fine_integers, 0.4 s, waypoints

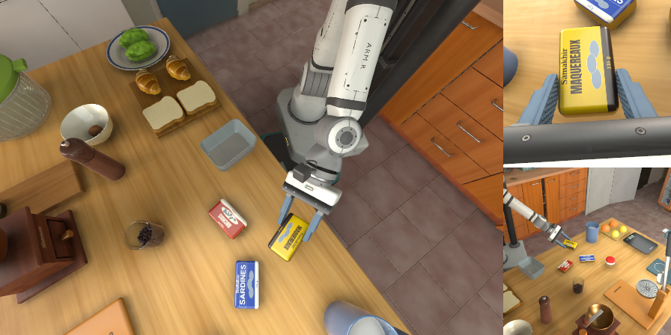R 292 467 71, 46 66 -60, 64 -71 -29, 57. Camera 391 493 551, -6 -37 -93, -98 20 -1
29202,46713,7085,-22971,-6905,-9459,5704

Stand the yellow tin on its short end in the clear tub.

31260,41027,9685,-23123,1860,-7489,4739
